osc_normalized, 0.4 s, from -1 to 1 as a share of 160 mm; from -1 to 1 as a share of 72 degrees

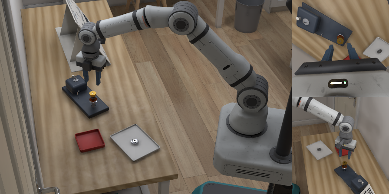R 698 -4 154, 0 1 -100, -99 16 0, 42. Camera 166 1500 1356, 16 -76 -63, -98 -21 1

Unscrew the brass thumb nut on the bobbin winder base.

[0.005, 0.014, -0.161, 0.000, 0.000, 0.000, 0.23]
